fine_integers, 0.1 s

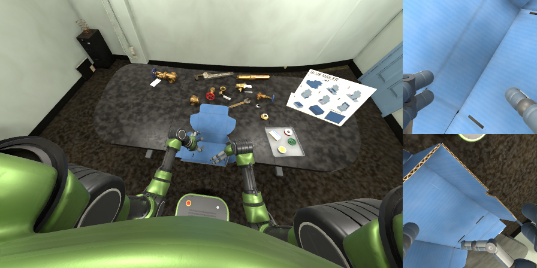R 407 -61 871, -9 54 -84, -74 53 42, 110, tips 0 -64 146, 12 63 147, -12 63 147. L 510 68 841, 60 -35 -72, -78 -44 -44, 76, tips 0 47 145, 12 -46 147, -12 -46 147. Base. Camera 99 8 1644, 50 6 -87, 13 -99 0
40674,-6131,87115,-11968,26166,8241,10972,0,-6405,14560,1151,6263,14707,-1152,6291,14691,51013,6819,84104,-23528,16236,-11593,7571,0,4678,14546,1151,-4611,14694,-1152,-4594,14675,0,0,0

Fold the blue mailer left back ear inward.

40531,-5197,83742,-17129,24545,4377,11008,0,-6430,14554,1151,6298,14699,-1152,6326,14683,50994,9368,85099,-17481,21501,-12436,7549,0,4684,14540,1151,-4648,14694,-1151,-4592,14694,10,-10,-1
